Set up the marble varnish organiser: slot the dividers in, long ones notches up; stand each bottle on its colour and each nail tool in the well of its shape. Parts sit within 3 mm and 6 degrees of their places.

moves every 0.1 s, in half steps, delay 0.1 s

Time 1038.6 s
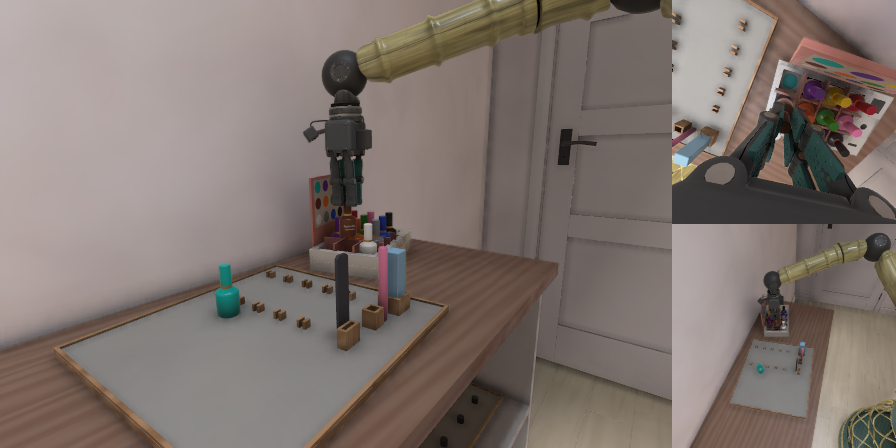C513 R504529432501600500544500590012e616441399

R500500498
R500498498
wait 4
R499498496
hold
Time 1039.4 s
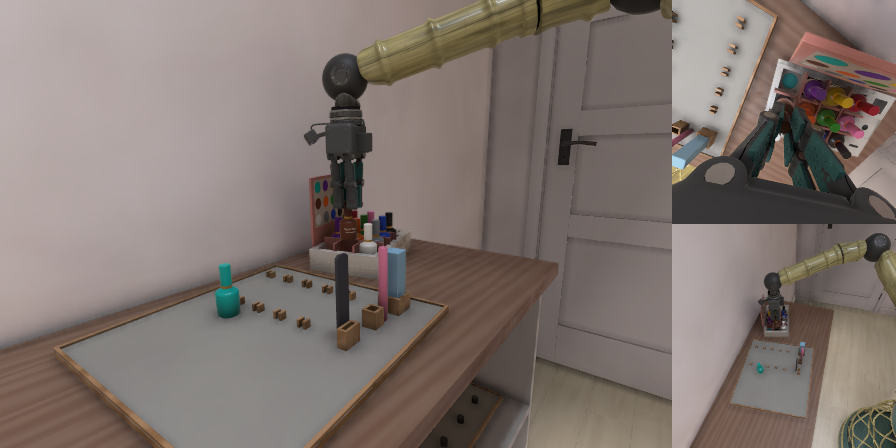C513 R504529432501600500544500590012e616441399

hold
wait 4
R500502500
R498508500
R500518498
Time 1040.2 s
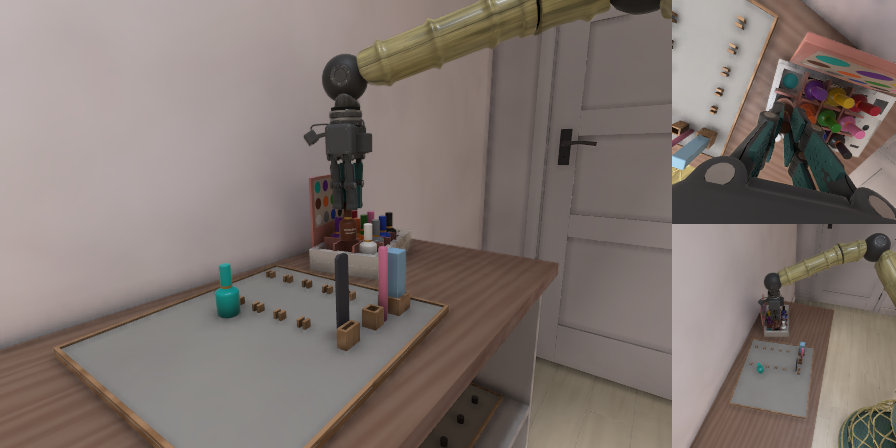C513 R504530432501600500544500590012e616441399

R500528498
R500536498
R500536498
R500528498e497512506
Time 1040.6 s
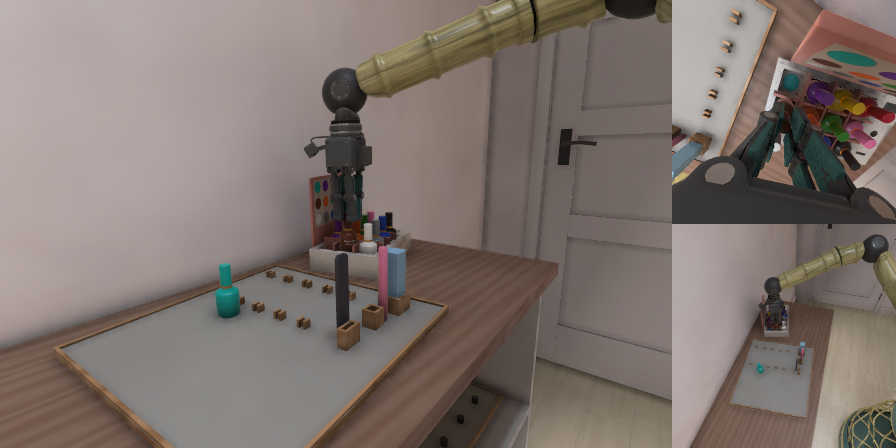C513 R504537432501600500544500590012e614443400

R500518498e499512506
R500510498
hold
hold
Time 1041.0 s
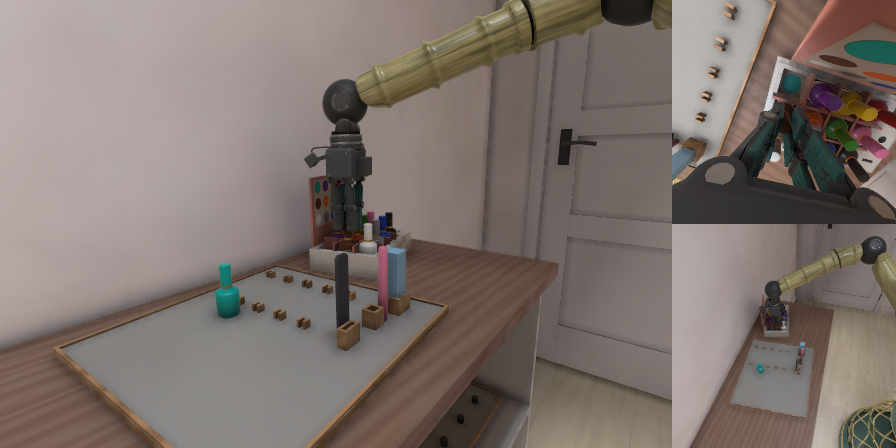C513 R504540432501600500544500590012e614444401

R500498500500500500514
hold
hold
hold
hold
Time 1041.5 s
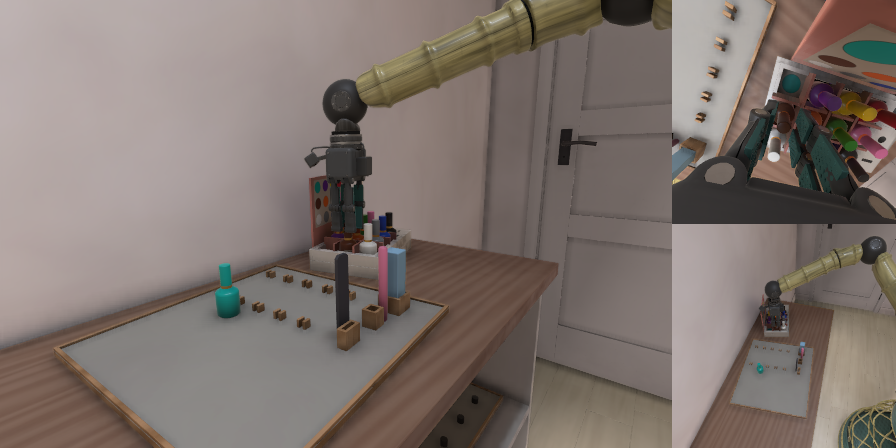C513 R504540432501600500544500590027e614444401

hold
R500488498
R499476496
R495464491
R488462484500500500505
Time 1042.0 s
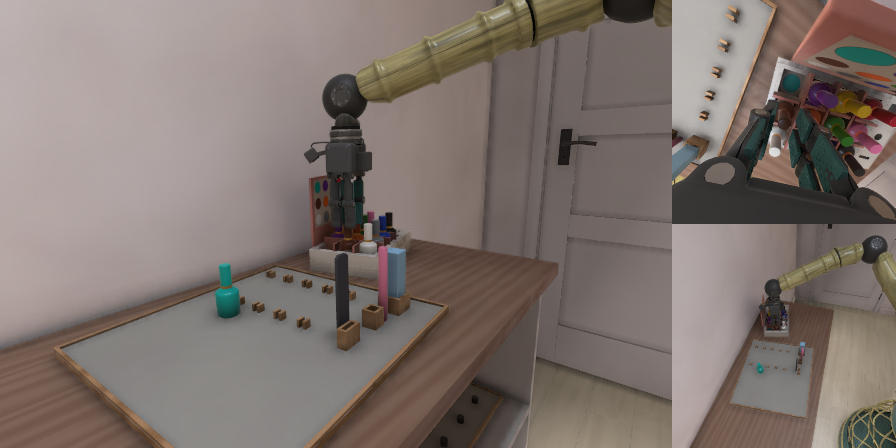C513 R503534431500600500544500590027e614442400

R466470462e476482489
R447482441e456480486
R437492426e443476480
R432496421e436476477
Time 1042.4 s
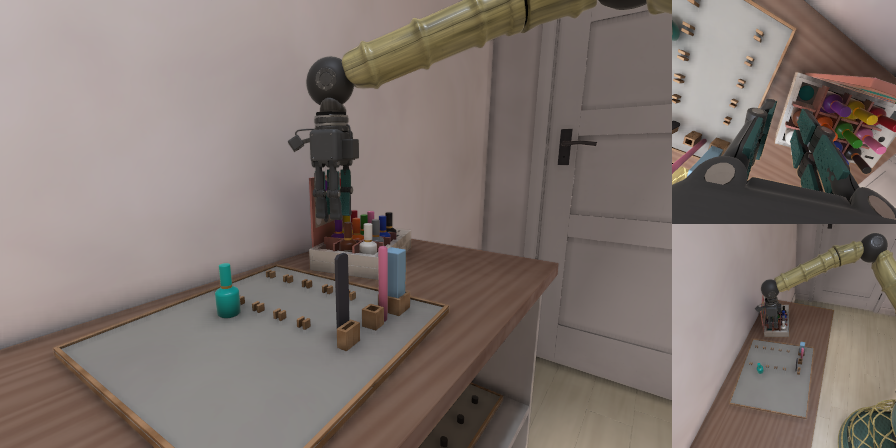C513 R494531421501600500544500590032e606438397

R432496421e434478477
R433496423e434480477
R433498423e434484475
R433498423e434486473
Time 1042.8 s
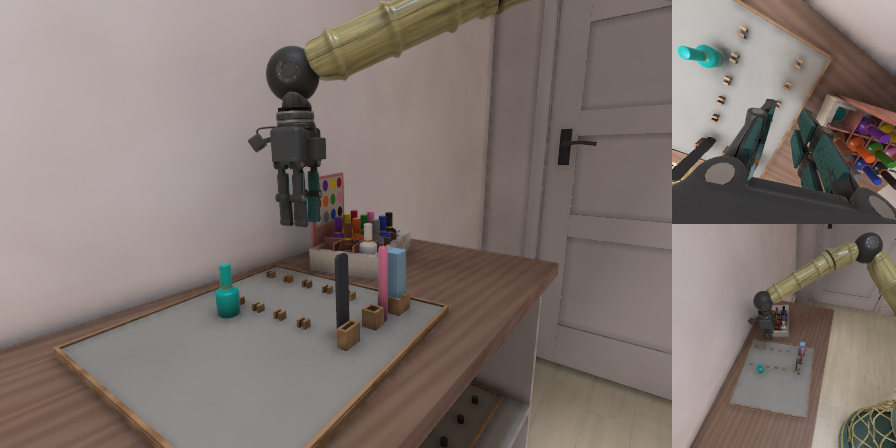C513 R479531404501600500544499590032e592433391

R432500421e433488471
R433500423e433490469
R435502424e433492467
R440504430e437494468
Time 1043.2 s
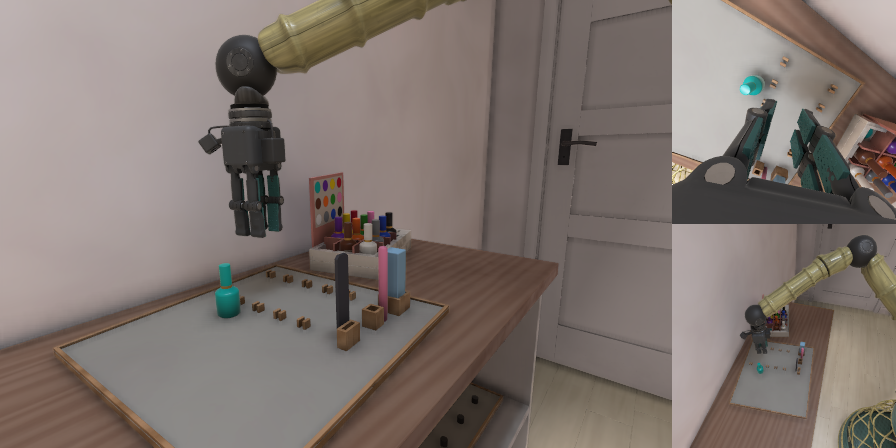C513 R464531388501600500544499590032e577431384

R452512444e448500477
R466520462e462506485
R485524482e479510495
R495520495e492508501
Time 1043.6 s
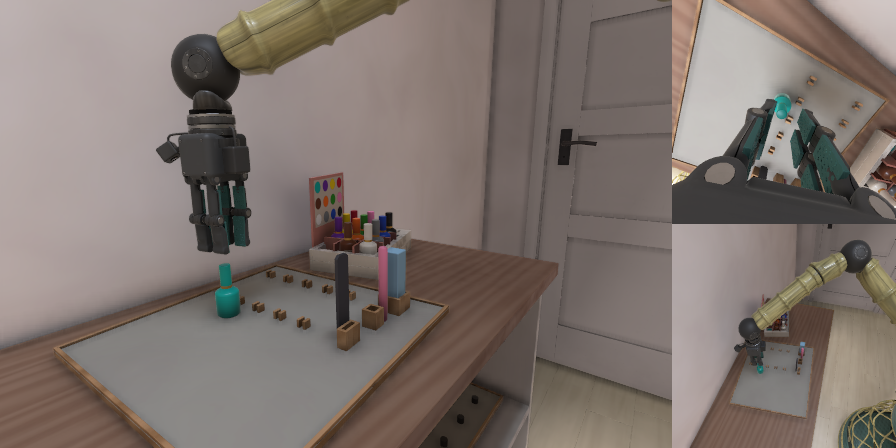C513 R456535379501600500544499590032e568431381

hold
R502502500
R502500498
hold
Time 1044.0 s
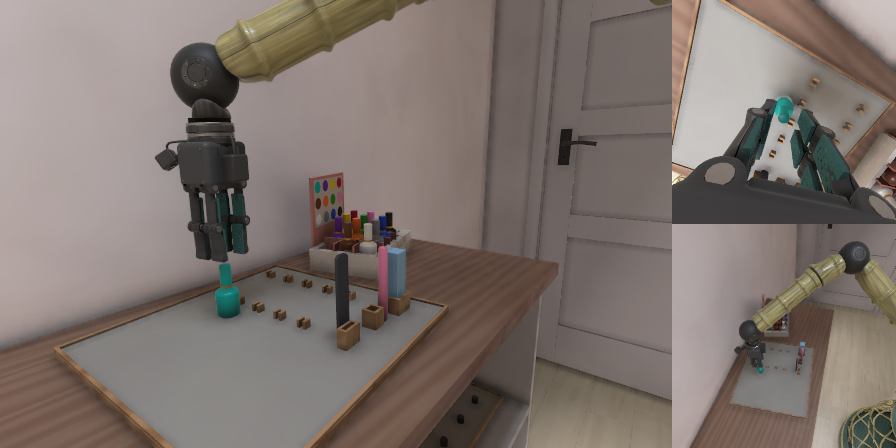C513 R456536379501600500544500590032e567432381

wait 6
R500500500
hold
R500500500
hold
hold
hold
hold
hold
R500508500
R500518500
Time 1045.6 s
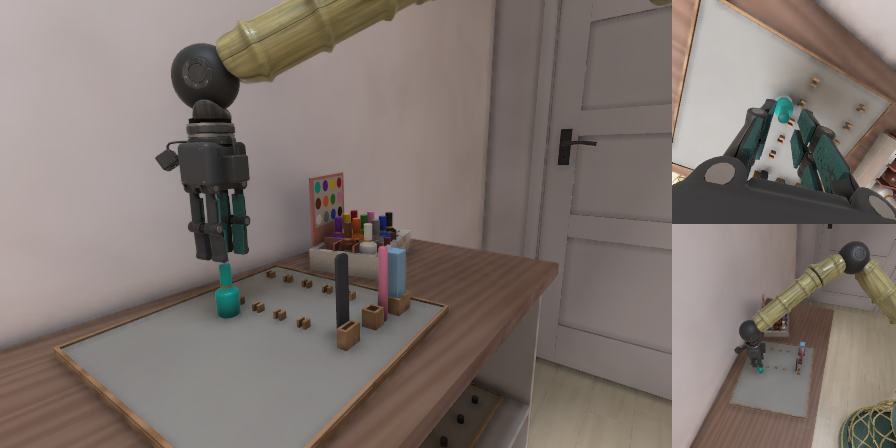C513 R456537379501600500544500590032e567432381

R500526498
R500526498
R500520500
R500512500
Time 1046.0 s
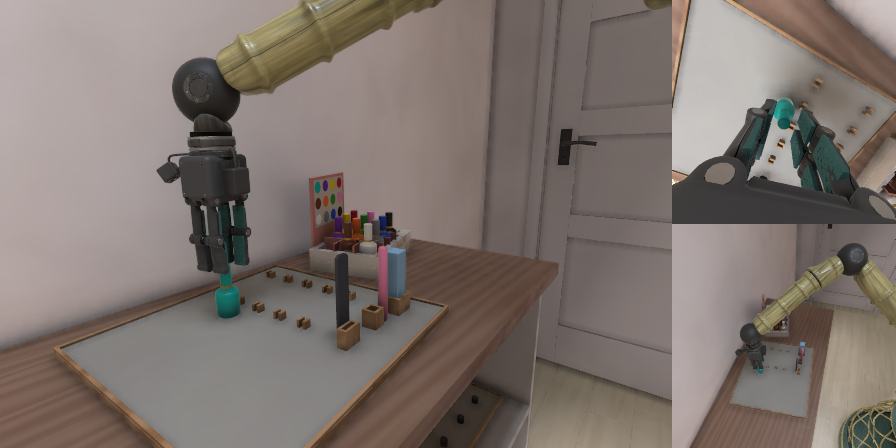C513 R456542379501600500544500590032e566434381

R500506500
hold
R500500498500500500469
hold
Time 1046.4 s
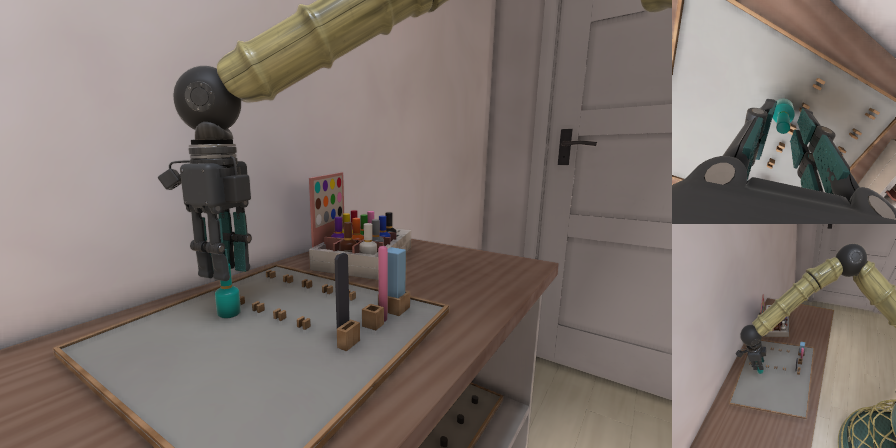C513 R456543379501600500544500590032e565434381

hold
hold
hold
hold
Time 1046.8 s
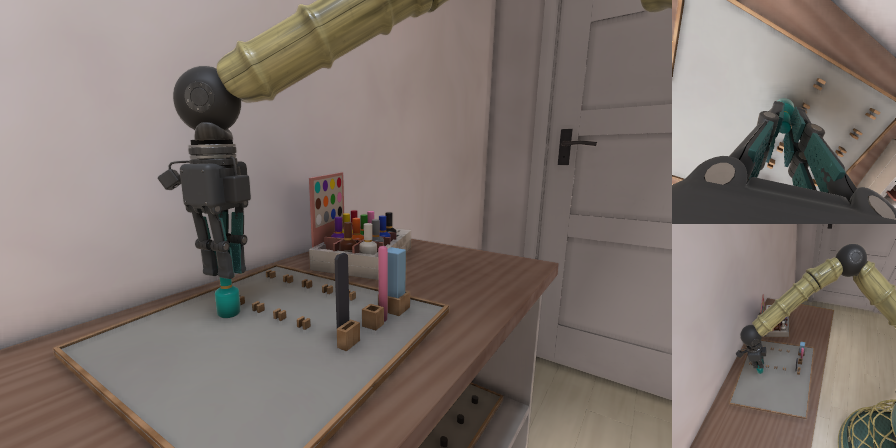C513 R456543379501600500544500590012e565434381

R502486500
R504470501e514492502
R522450513e536486509
R540440529e557480514
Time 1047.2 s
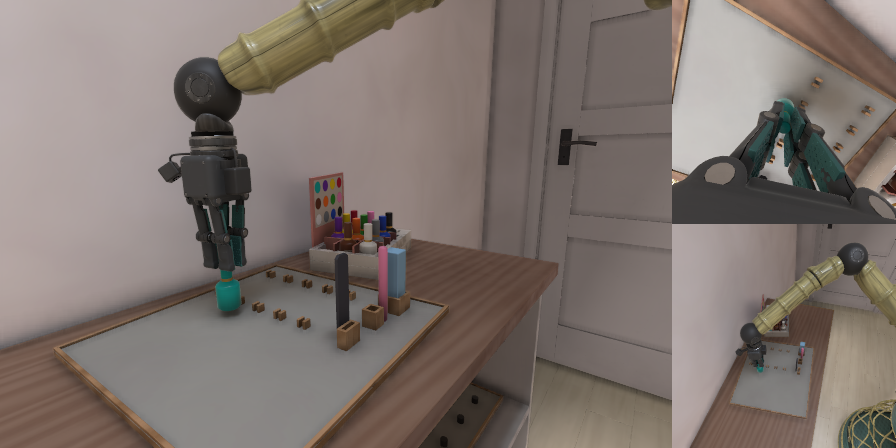C513 R458538380501600500544500590012e569432382

R563446546e574482522
R575462560e585492529
R577476572e583502531
R574484581e579508531
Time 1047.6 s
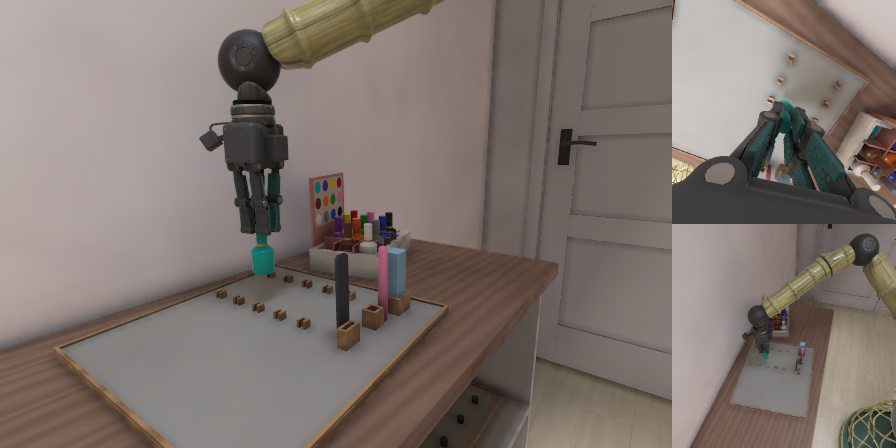C513 R473529393500600500544500590012e587430388

R568484585e571512529
R561484590e562518526
R552484596e552520523
R544488599e539522521
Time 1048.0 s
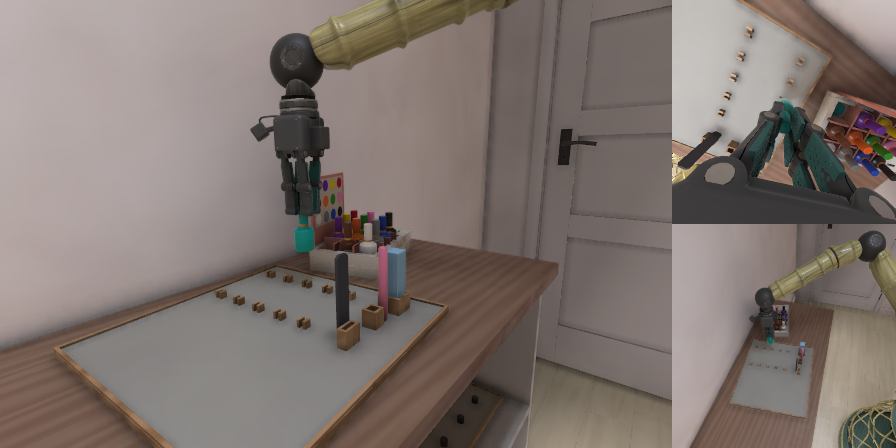C513 R487526412500600499544500590012e601434394

R534488602e527522518
R528492601e517524518
R520500584e504522514
R511512561e497518510
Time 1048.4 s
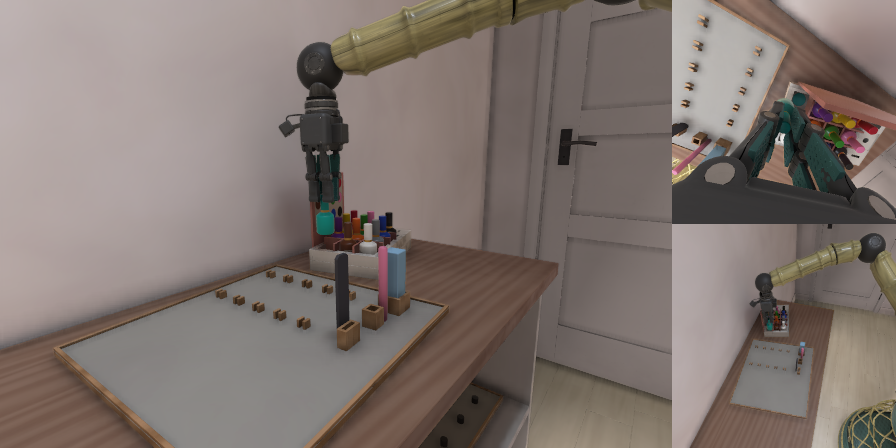C513 R494525433500600499544501590012e605439397

R504518532e495514507
R501518510
R500512498
hold
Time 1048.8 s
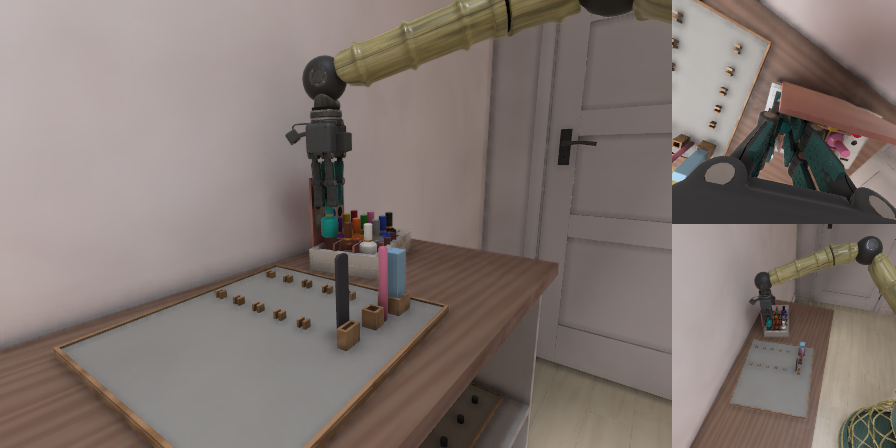C513 R495529437501600500544500590012e605441398

hold
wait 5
R499496496
hold
R500498498
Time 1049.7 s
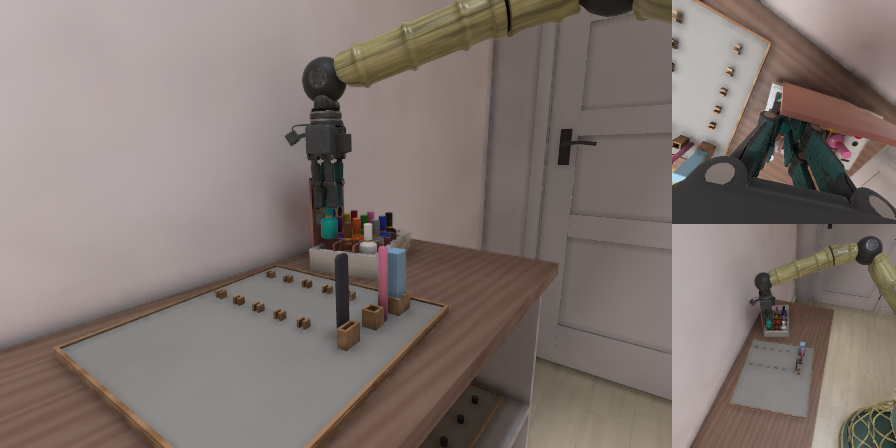C513 R494528437501600500544500590012e605441398

hold
hold
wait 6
R500502498
R500510498
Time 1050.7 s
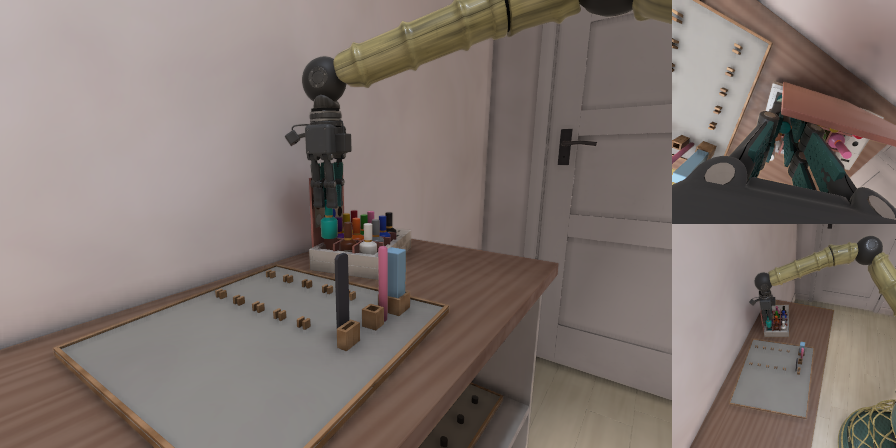C513 R494529437501600500544500590012e605441398

R500520498
R500528498
R500534498
R500536500
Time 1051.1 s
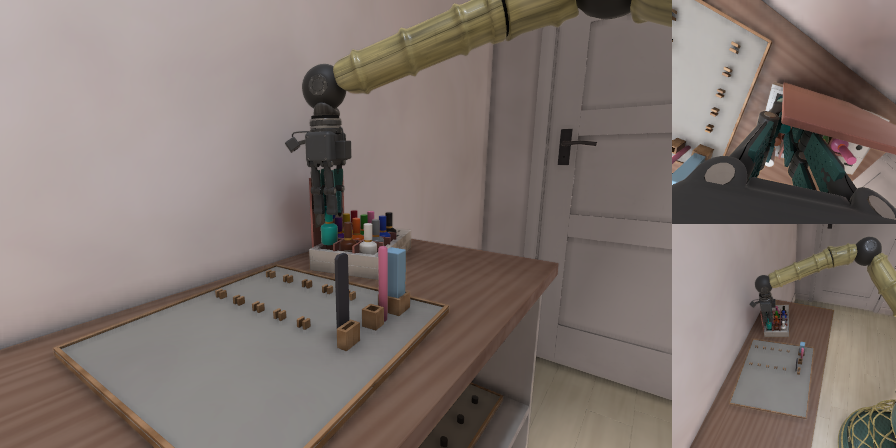C513 R494534437501600500544500590012e603443399

R500528500e497514508
R502518498
R502508498
R500500498
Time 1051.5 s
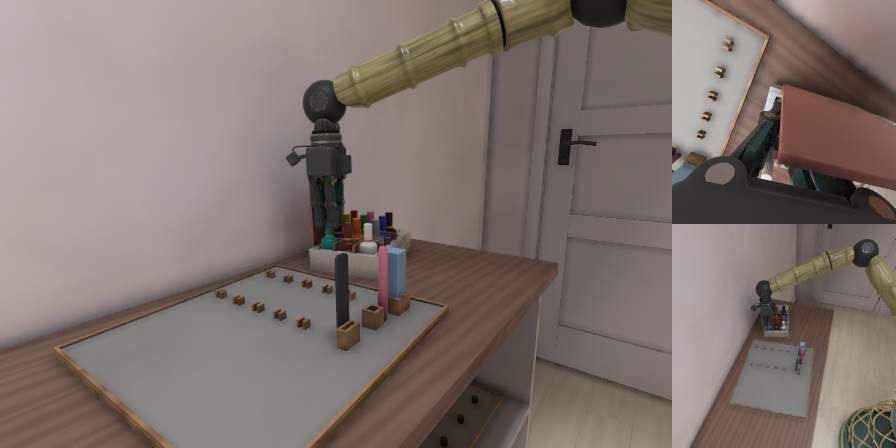C513 R495540437501600500544500590012e603445400

hold
hold
R500500498500500500514
hold
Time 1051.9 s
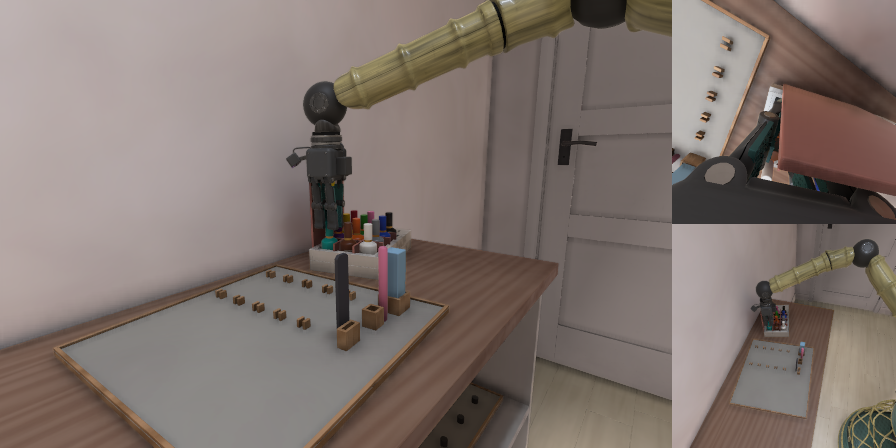C513 R494540437501600500544500590012e603445400

hold
hold
hold
hold
R500484498
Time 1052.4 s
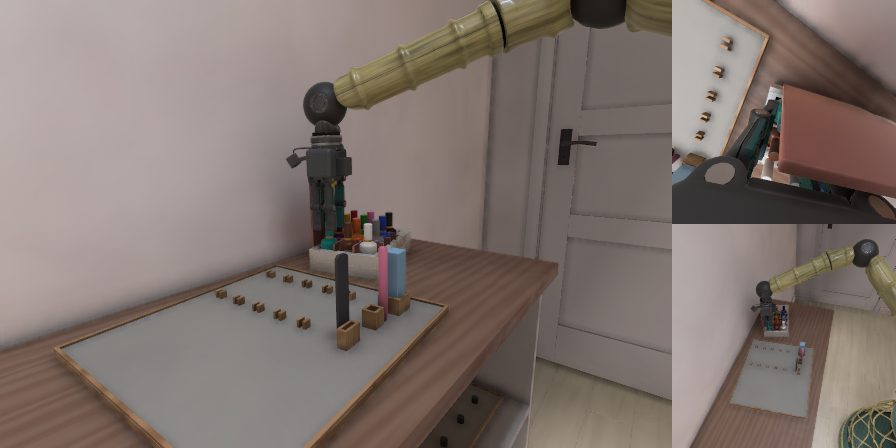C513 R494540437501600500544500590027e603445400

R499470496
R504460485500496500500
R508460469500490500500
R517466437500480500500e536484495
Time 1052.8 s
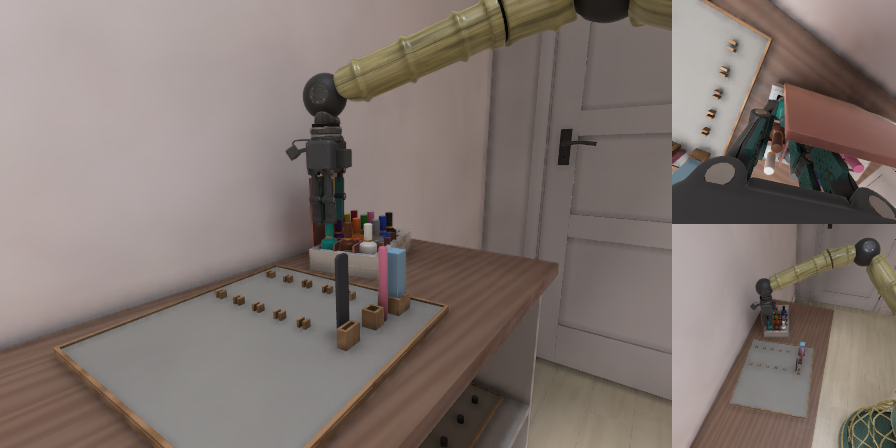C513 R495534435501600500542500591027e606442399

R524474410500470500500e546486496
R528478393500464500500e548486495
R527482391500464498500e542486494
R527486389500464498500e538488495
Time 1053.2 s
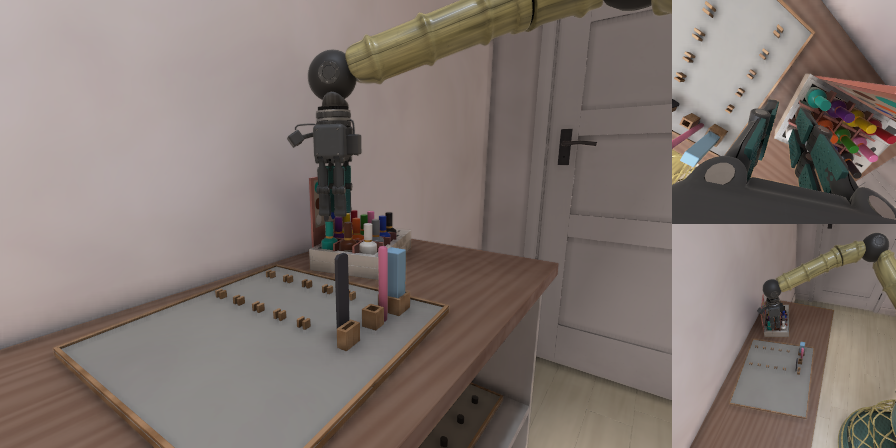C513 R500528416500600500521500598027e615438398

R529486391500464498500e534490495
R529486391498464498500e530492496
R529488389498462500500e525492494
R527488391498462500500e519492493
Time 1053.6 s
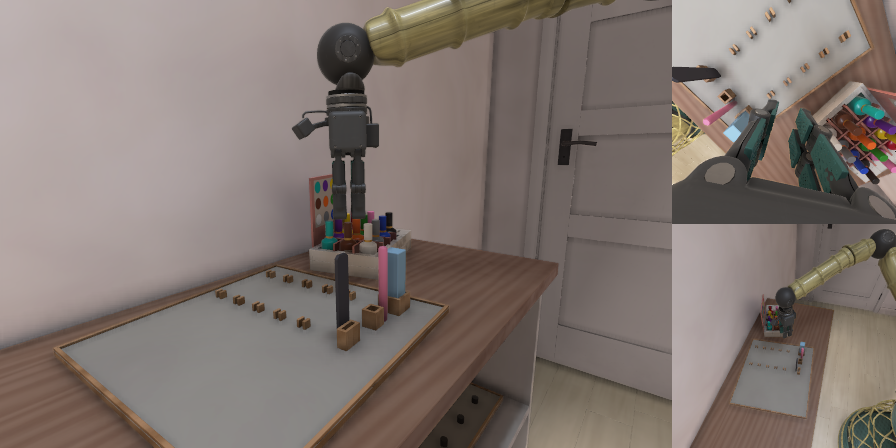C513 R505526392501600501494499600027e622436396

R528492395498466498500e513492494
R522502414498472498500e504496497
R517514435498478498500e498498500
R509520464e494504503
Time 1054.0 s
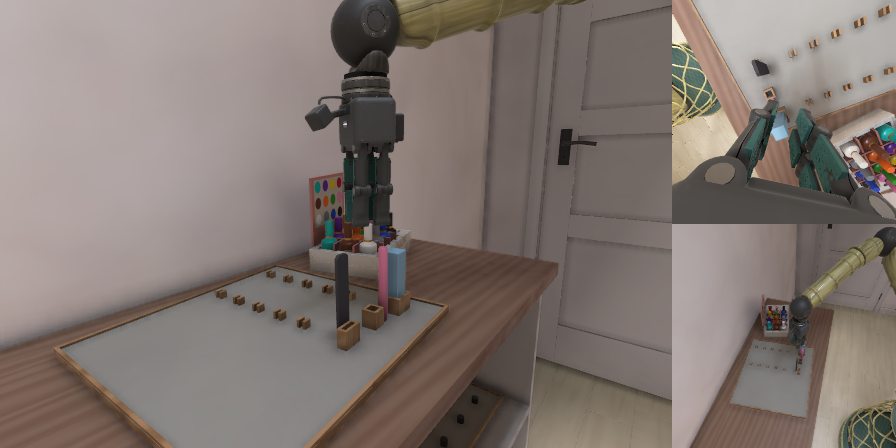C513 R511525371501600501469499595027e624435395

R502522488498496500500
R500514498
hold
hold
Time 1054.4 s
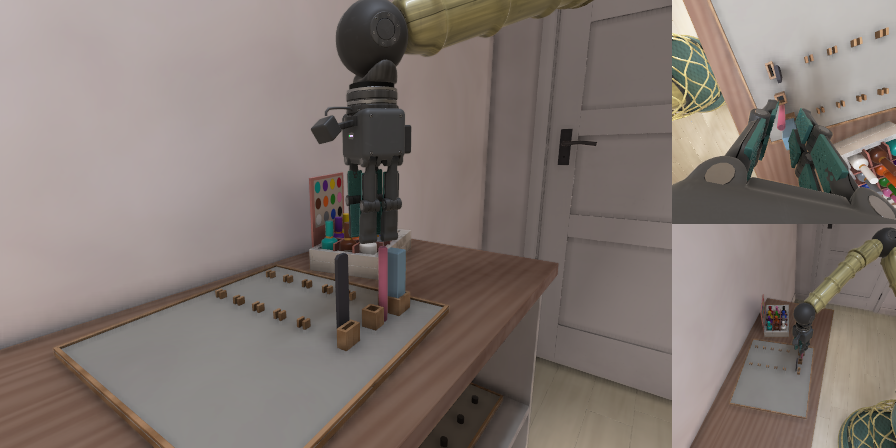C513 R511528369500600500468500595027e623436396

hold
hold
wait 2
R498512500
R498526500
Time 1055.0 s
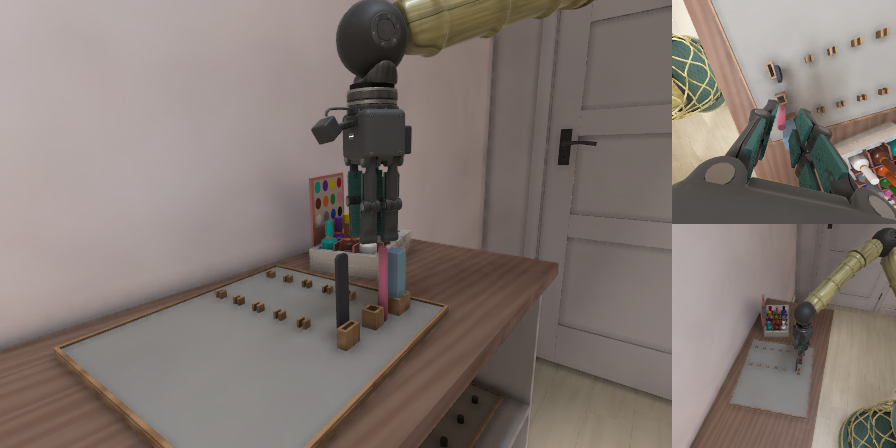C513 R511529369500600500468500595027e623436396

R500534500
R500534500
R500528498
R500520498
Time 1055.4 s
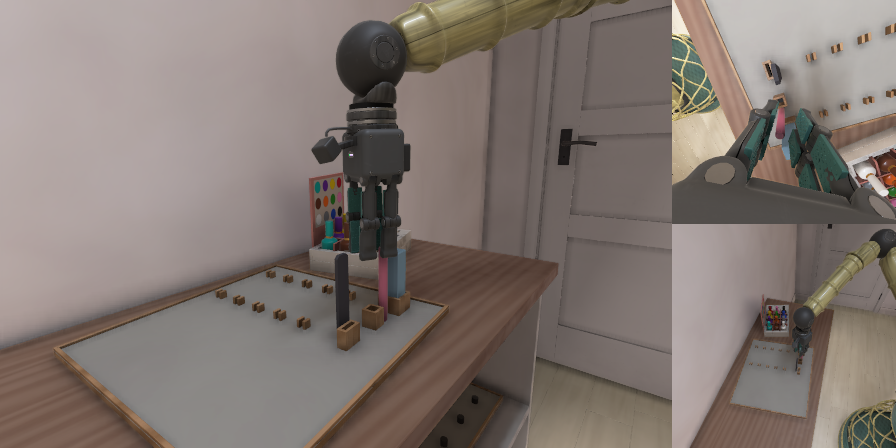C513 R511536370501600500468500595027e621437397

R500510500
hold
hold
R500498498500500500474
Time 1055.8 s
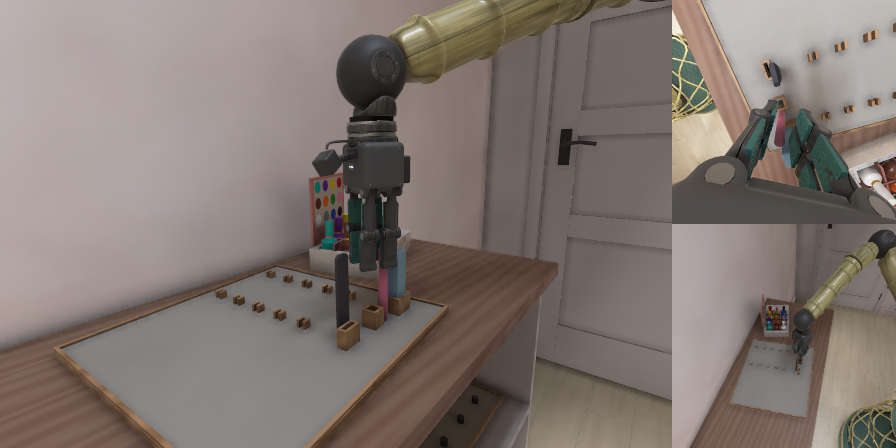C513 R511538370500600500468500595027e620437397

hold
hold
hold
hold
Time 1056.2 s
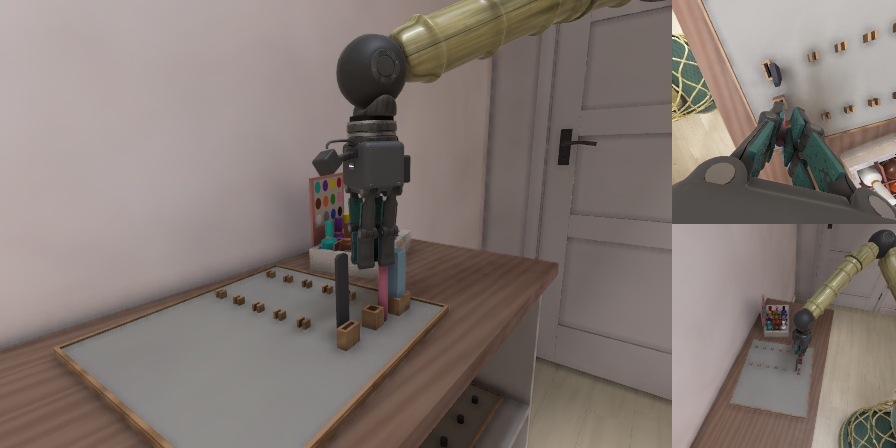C513 R511538370500600500468500595011e620437397

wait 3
R500488500e502502502
R500472500e508498499
R500446498e515488492
R500424498e518480485
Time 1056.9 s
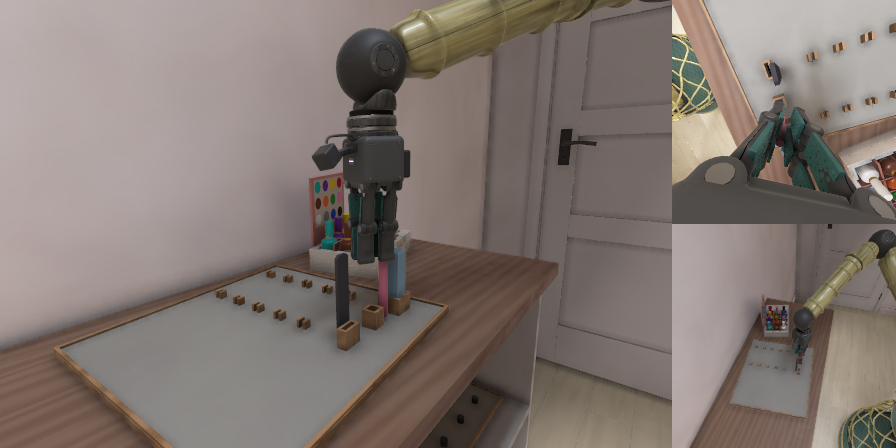C513 R511534370500600500468500595011e622437396

R501408504e522478485
R500400514e524480487
R502408528e523486489
R504422542e521492493
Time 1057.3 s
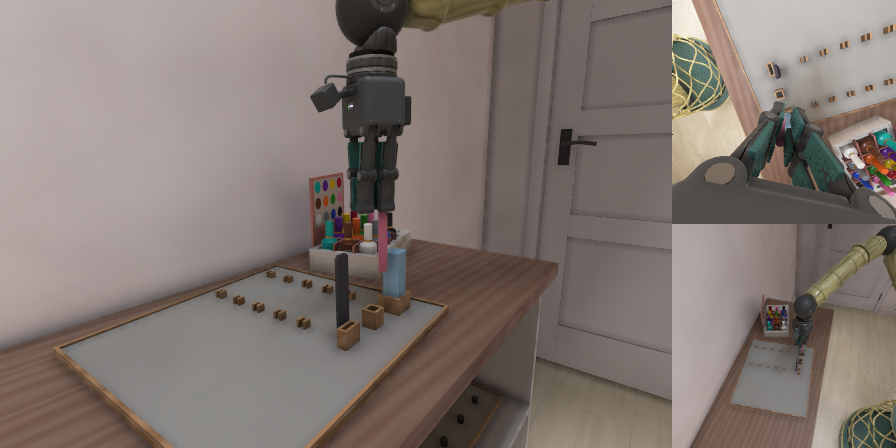C513 R511514372500600500468500595011e628433394

R504444558e520502499
R504462574e517512506
R506486590e516522512
R508502600e512528516
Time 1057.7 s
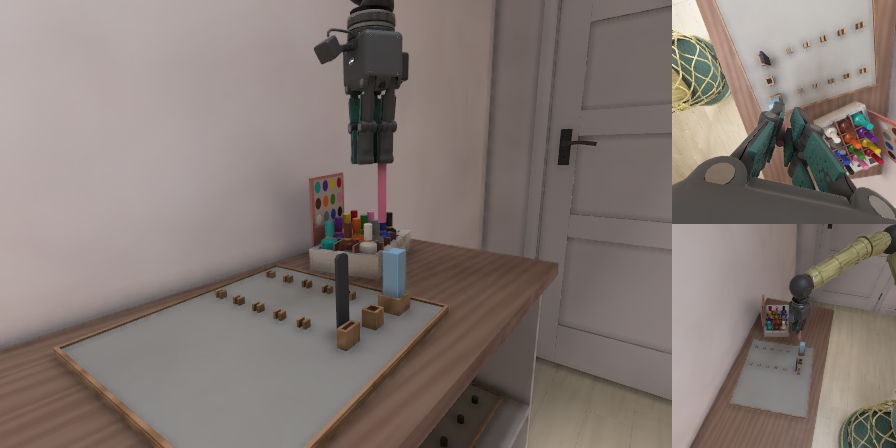C513 R513503388500600499468501595011e632435395

R508508604e510530517
R508510604e506526513
R508510604e502524514
R509510606e498522512
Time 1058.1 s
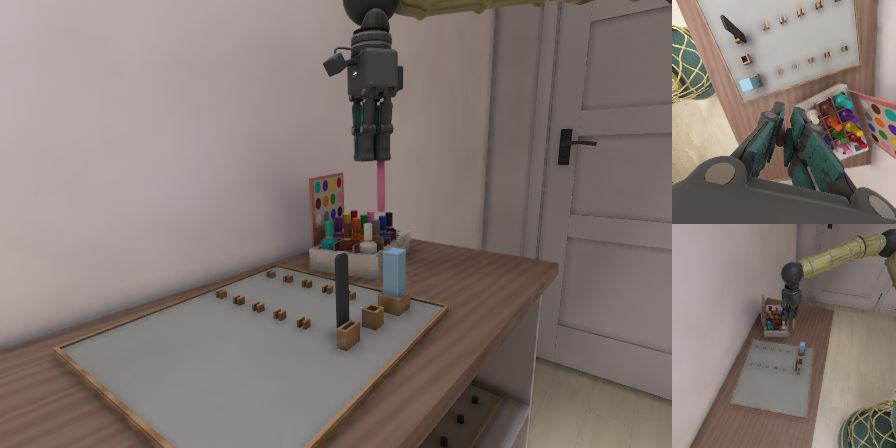C513 R515505408501600499468501595011e634441398

R509510606e495520511
R509510606e489520512
R507508606e485516510
R506510604504500499500e481514509
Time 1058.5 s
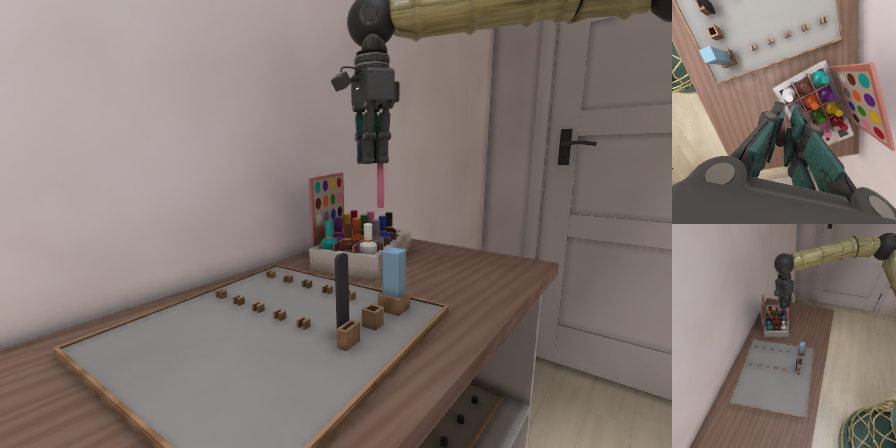C513 R517506431501600499468502595011e632446401

R508510604e477512509
R508510602e473512508
R506514604e467514509
R506524600
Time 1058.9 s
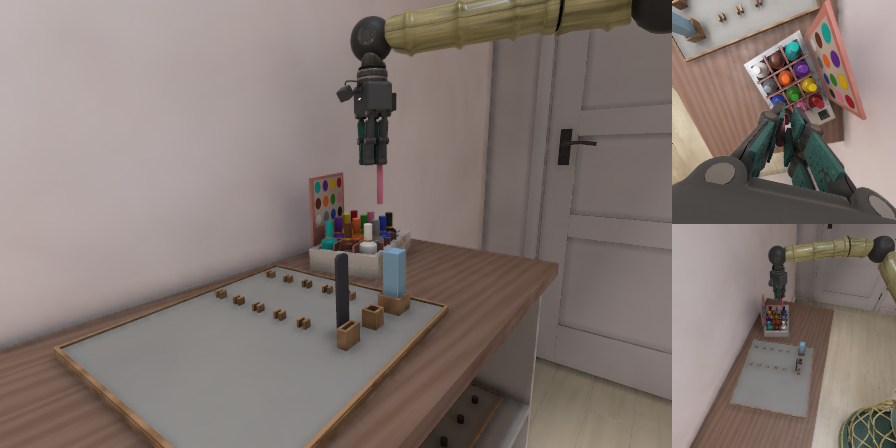C513 R519509454501600499468501595011e626449403

R506538584
R505552566
R502560542
R501560520
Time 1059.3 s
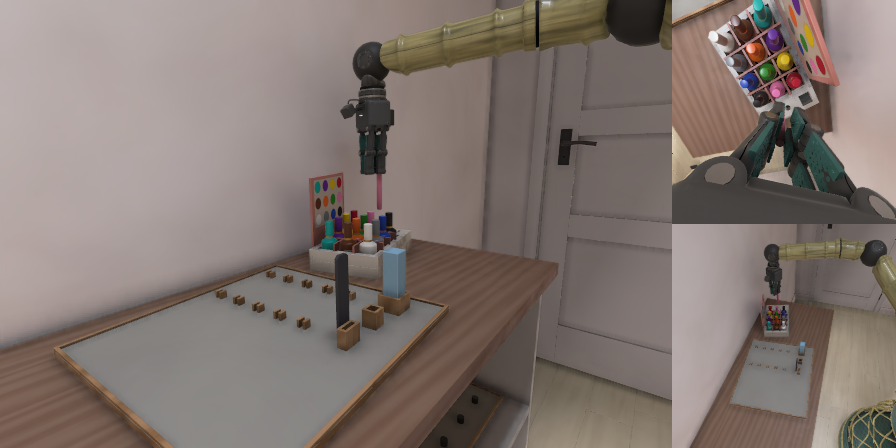C513 R521520472501600499468501595011e620453405

R501544504e501520508
R500524498e505514505
R497510496e501508504
R497502496
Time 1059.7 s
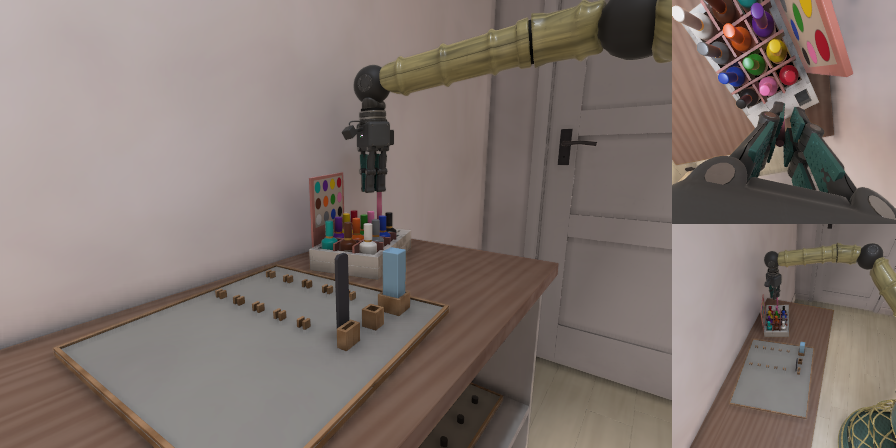C513 R521526473501600500468500595011e621456406

hold
hold
hold
hold
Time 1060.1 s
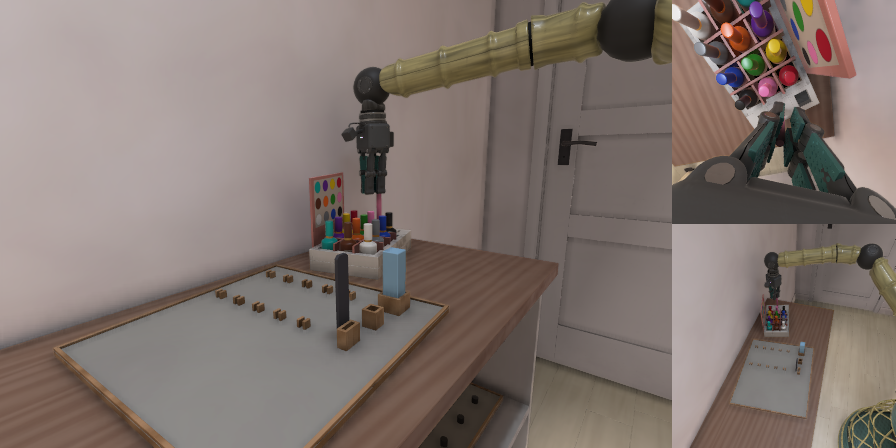C513 R521527472501600500468500595011e621456406

hold
hold
hold
hold
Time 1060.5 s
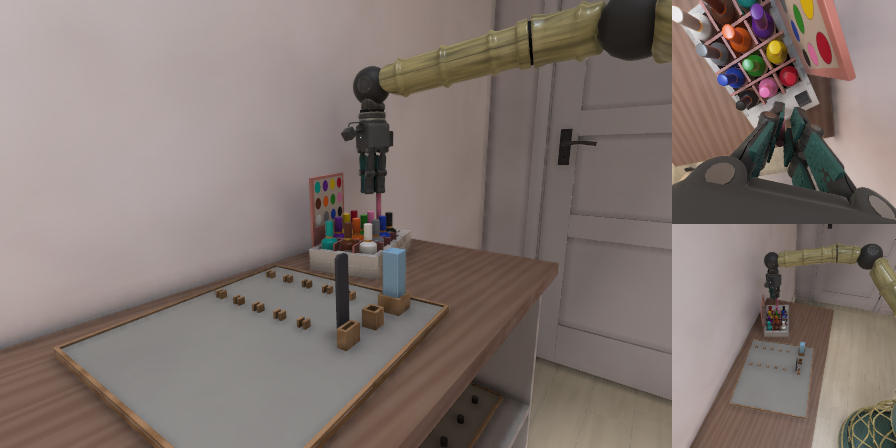C513 R521527472501600500468500595011e620456406

hold
hold
R500496500
hold
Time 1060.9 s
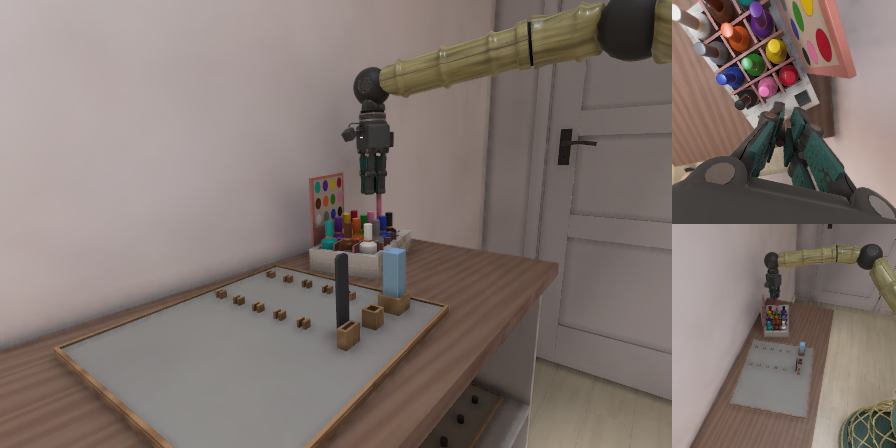C513 R521527473501600500468500595011e620456406

R500498498
hold
hold
hold
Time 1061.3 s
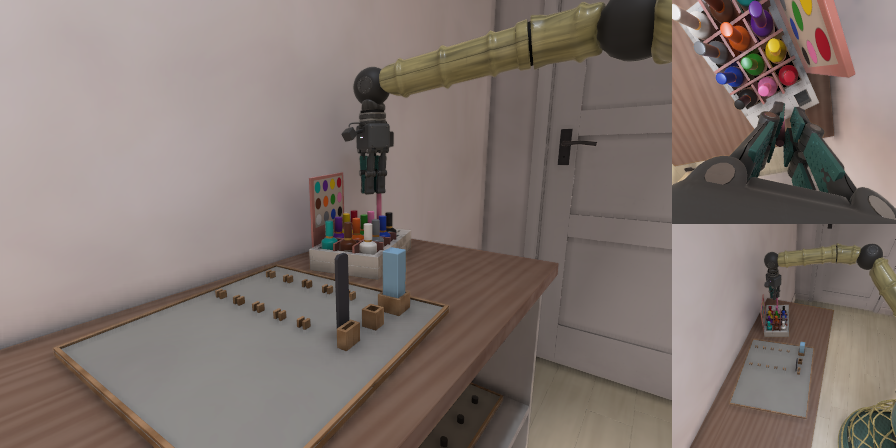C513 R521527473501600500468500595011e620456406

hold
hold
hold
hold
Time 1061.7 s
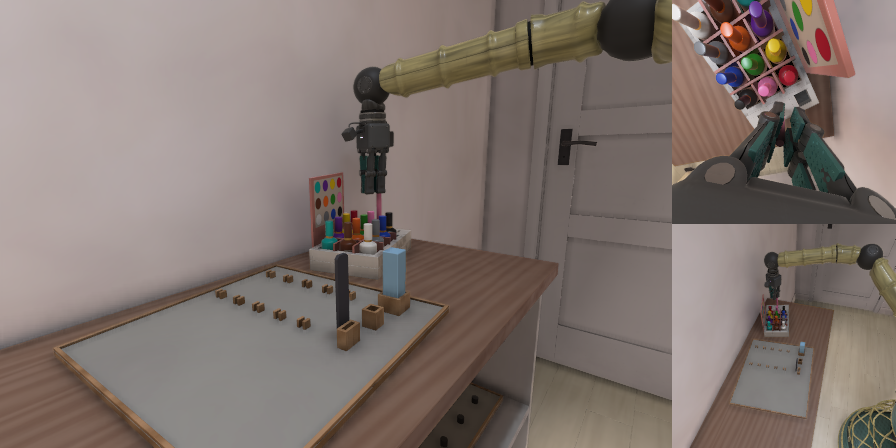C513 R521527473501600500468500595011e620456406

hold
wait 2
R499496496
hold
hold
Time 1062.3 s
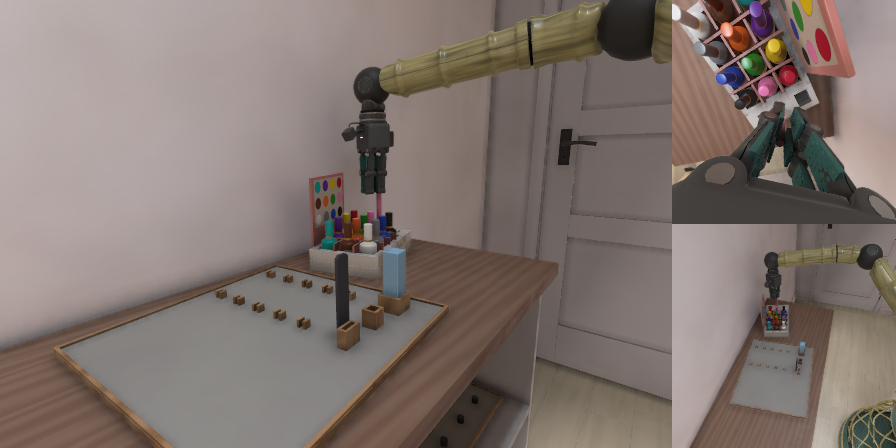C513 R521527472501600500468500595011e621456406

R500498498
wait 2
R499502496
R499506496
R500508498
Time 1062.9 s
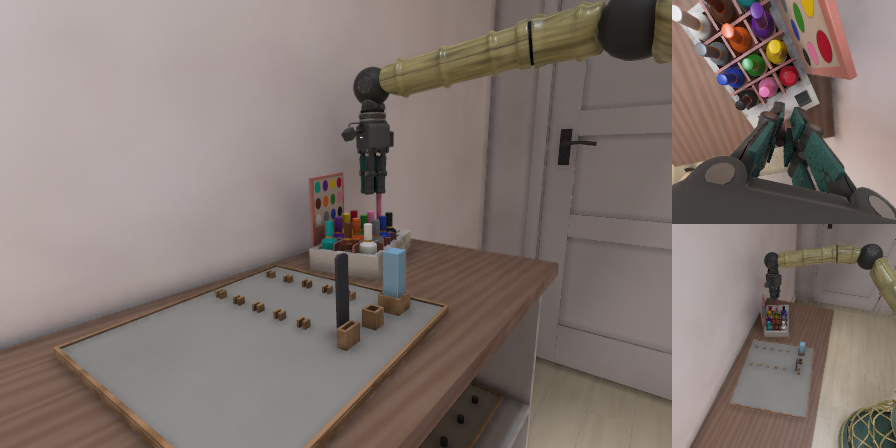C513 R521527472501600500468500595011e621456406

R500508498
R500510498
R500512498
R500516498
